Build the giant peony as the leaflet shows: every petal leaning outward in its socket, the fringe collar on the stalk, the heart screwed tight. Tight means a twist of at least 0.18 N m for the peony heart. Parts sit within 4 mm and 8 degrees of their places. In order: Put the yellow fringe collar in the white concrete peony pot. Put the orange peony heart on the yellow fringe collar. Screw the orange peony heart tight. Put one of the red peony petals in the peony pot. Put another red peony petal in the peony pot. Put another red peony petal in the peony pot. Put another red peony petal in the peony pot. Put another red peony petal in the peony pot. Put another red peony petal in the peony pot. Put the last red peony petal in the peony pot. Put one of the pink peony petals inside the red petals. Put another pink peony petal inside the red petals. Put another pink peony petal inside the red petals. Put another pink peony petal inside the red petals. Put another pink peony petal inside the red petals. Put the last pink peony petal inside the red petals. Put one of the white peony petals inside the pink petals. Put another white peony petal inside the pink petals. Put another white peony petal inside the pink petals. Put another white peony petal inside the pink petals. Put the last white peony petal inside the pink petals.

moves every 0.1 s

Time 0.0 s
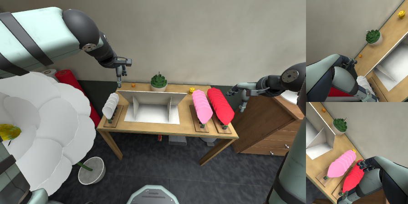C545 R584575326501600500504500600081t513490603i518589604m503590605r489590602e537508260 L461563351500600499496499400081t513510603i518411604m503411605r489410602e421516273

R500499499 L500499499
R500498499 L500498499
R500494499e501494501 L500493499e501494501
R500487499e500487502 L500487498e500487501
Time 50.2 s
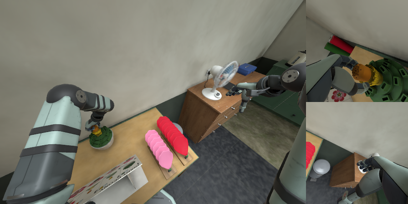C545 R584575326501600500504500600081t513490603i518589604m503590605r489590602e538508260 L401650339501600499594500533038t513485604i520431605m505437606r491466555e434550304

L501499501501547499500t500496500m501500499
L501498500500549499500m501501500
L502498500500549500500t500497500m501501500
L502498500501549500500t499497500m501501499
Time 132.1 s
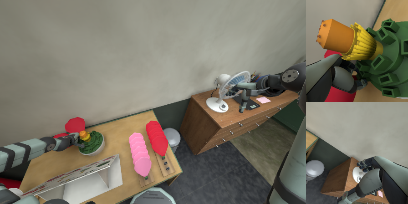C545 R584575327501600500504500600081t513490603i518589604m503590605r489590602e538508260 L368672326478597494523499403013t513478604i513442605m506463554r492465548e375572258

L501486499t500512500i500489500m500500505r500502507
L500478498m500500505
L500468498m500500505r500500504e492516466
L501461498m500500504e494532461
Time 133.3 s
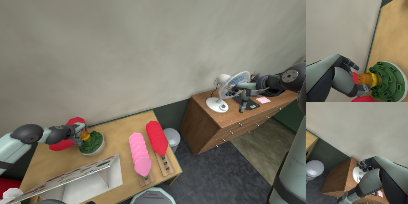C545 R584575327501600500504500600081t513490603i518589604m503590605r489590602e538508260 L399638322480598501487499401028t512488604i513433605m506463562r492466555e371583240

L565498492500518498500
L566499492499518498500
L567500491499518498500
L567500491500518497500e519452546
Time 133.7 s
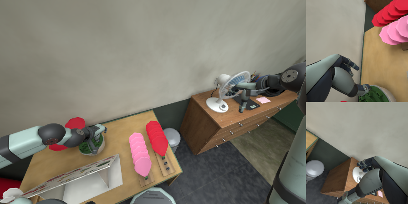C545 R584575327501600500504500600081t513490603i518589604m503590605r489590602e538508260 L428638318483598505460498408028t512488604i513433605m506463562r492466555e374566254

L567500491500518497500e527459551
L567501491499519498500e534469554
L567505491499519498500
L566509491499518498500
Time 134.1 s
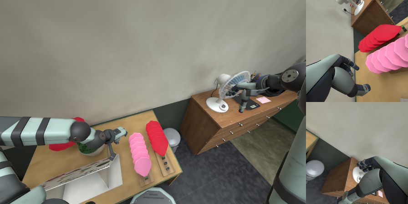C545 R584575327501600500504500600081t513490603i518589604m503590605r489590602e538508260 L457639315487599508436498423028t512488604i513433605m506463562r492466555e389551277

L565513491499518497500
L564517491499518497500
L562521490499518498500e549518540
L560525491499517499500e550525535
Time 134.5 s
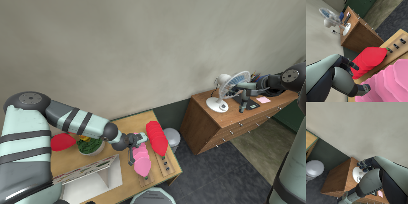C545 R584575326501600500504500600081t513490603i518589604m503590605r489590602e538508260 L481647312491599509420498440028t512488604i513433605m506463562r492466555e411553297

L558528491499515499500e550529529
L555530491499514499500
L549530492499512499500
L542526493500510499500
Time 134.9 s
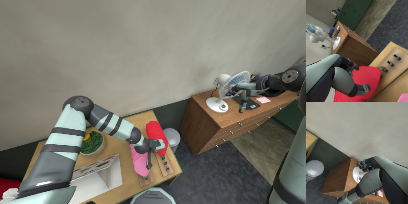C545 R584575326501600500504500600081t513490603i518589604m503590605r489590602e537508260 L507662308494599509408498461028t512488604i513433605m506463562r492466555e433566308

L530519495500507499500
L519513496500504499500
L508506498500502499500
hold
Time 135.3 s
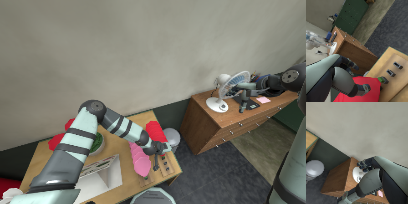C545 R584575326501600500504500600081t513490603i518589604m503590605r489590602e537508260 L515667308495599509406499467028t512488604i513433605m506463562r492466555e442572309

hold
hold
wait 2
L499500499
L498500499
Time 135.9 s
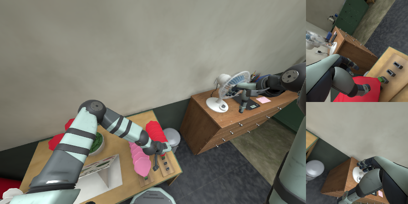C545 R584575326501600500504500600081t513490603i518589604m503590605r489590602e537508260 L515667308495599509406499466028t512488604i513433605m506463562r492466555e442572309

L498500499
hold
hold
L499509499t500497500i500502500
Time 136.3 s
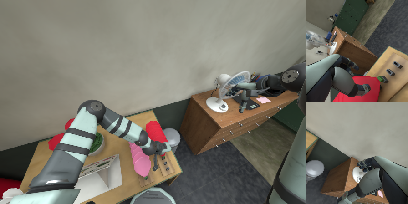C545 R584575326501600500504500600081t513490603i518589604m503590605r489590602e537508260 L515667308496599509406499466028t512488604i513433605m506463562r492466555e442572309

L499519499500500501500t500495500i500505500e500518501
L500528500t500495500
L499534500t500496500i500505500
L499534499t500496500i500504500
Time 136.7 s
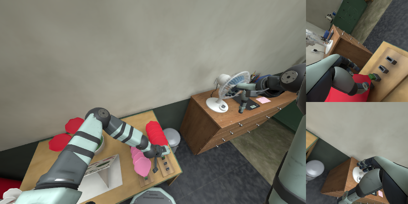C545 R584575326501600500504500600081t513490603i518589604m503590605r489590602e537508260 L514681308494599509406498467020t513483604i513438605m506463562r492466555e443582309

L500529499i500504500
L499522499t500497500i500504500
L499515498t500497500i500504500
L500508498t500497500i500504500
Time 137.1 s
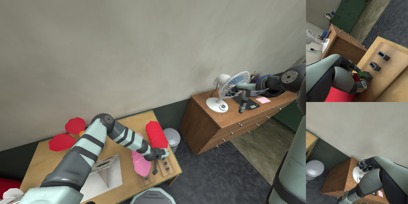C545 R584575326501600500504500600081t513490603i518589604m503590605r489590602e537508260 L514690308495599509406498467015t513480604i513442605m506463562r492466555e445590308

Lt500497500i500504500
Lt500497500i500504500
L499499499t500497500i500504500
Lt500496500i500502500
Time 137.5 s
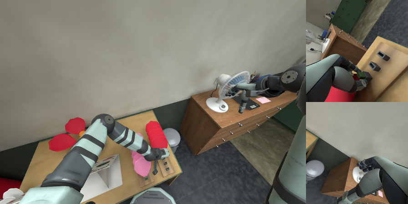C545 R584575326501600500504500600081t513490603i518589604m503590605r489590602e537508260 L514690308495599509406498467010t513477604i513446605m506463562r492466555e445591307

Li500499500
Lt500496500
Lt500497500
Lt500496500
hold
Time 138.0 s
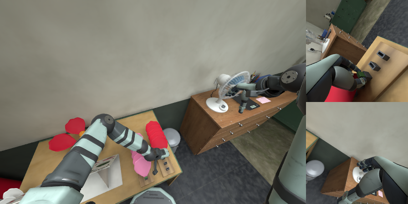C545 R584575326501600500504500600081t513490603i518589604m503590605r489590602e537508260 L514690308495599509406498467005t513472604i513445605m506463562r492466555e445591308

Lt500496500
Lt500498499i500504499
Lt500493498i501510498m500500498r500500499
Lt501489496i502515496m500500497r500500497
